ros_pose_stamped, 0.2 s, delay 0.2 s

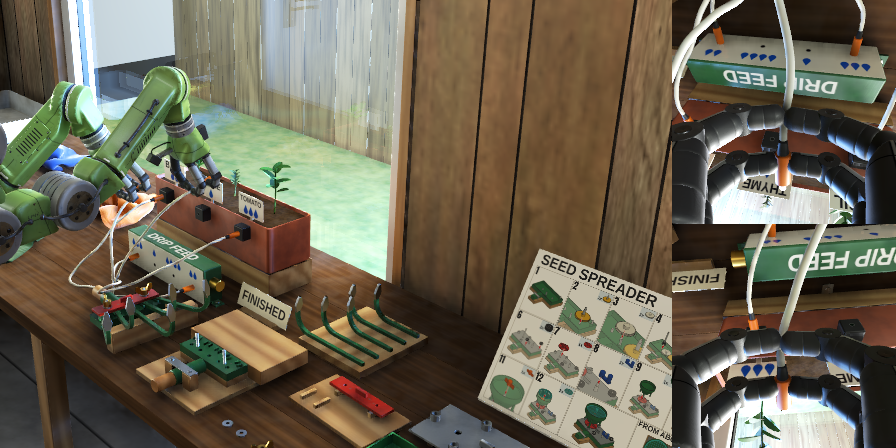R 604 -126 1074, 31 4 -95, 2 100 5, 0, tips 20 -8 131, 18 5 129, -18 9 129, -18 -12 130. L 531 13 1035, 44 -17 -88, 3 98 -17, 0, tips 17 7 132, 18 -7 133, -18 -11 130, -18 10 130. Base. Camera -473 -1661 1798, 64 66 -40, 73 -69 2
right_pose: {position: {x: 0.6039, y: -0.1263, z: 1.0744}, orientation: {x: 0.013, y: 0.987, z: 0.023, w: 0.156}}
right_gripper: {position: 0.0000}
right_thumb: {thumb_x: 0.0197, thumb_y: -0.0084, thumb_z: 0.1314}
right_index: {index_x: 0.0184, index_y: 0.0054, index_z: 0.1290}
right_middle: {middle_x: -0.0184, middle_y: 0.0095, middle_z: 0.1294}
right_ring: {ring_x: -0.0184, ring_y: -0.0116, ring_z: 0.1296}
left_pose: {position: {x: 0.5305, y: 0.0134, z: 1.0355}, orientation: {x: -0.006, y: 0.970, z: -0.088, w: 0.226}}
left_gripper: {position: 0.0000}
left_thumb: {thumb_x: 0.0174, thumb_y: 0.0067, thumb_z: 0.1315}
left_index: {index_x: 0.0184, index_y: -0.0073, index_z: 0.1332}
left_middle: {middle_x: -0.0184, middle_y: -0.0107, middle_z: 0.1298}
left_ring: {ring_x: -0.0184, ring_y: 0.0101, ring_z: 0.1295}
base: {forward: 0.0000, left: 0.0000, turn_left: 0.000}

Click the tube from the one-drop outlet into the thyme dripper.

right_pose: {position: {x: 0.6034, y: -0.1257, z: 1.0481}, orientation: {x: 0.016, y: 0.999, z: 0.006, w: 0.048}}
right_thumb: {thumb_x: 0.0187, thumb_y: 0.0139, thumb_z: 0.1111}
right_index: {index_x: 0.0184, index_y: -0.0261, index_z: 0.0994}
right_middle: {middle_x: -0.0184, middle_y: -0.0215, middle_z: 0.1023}
right_ring: {ring_x: -0.0184, ring_y: 0.0214, ring_z: 0.1024}
left_pose: {position: {x: 0.5106, y: 0.0196, z: 0.9433}, orientation: {x: -0.007, y: 0.994, z: -0.034, w: 0.101}}
left_thumb: {thumb_x: 0.0184, thumb_y: -0.0172, thumb_z: 0.1095}
left_index: {index_x: 0.0184, index_y: 0.0280, index_z: 0.0969}
left_middle: {middle_x: -0.0184, middle_y: 0.0214, middle_z: 0.1021}
left_ring: {ring_x: -0.0184, ring_y: -0.0218, ring_z: 0.1021}
base: {forward: 0.0000, left: -0.0001, turn_left: 0.000}
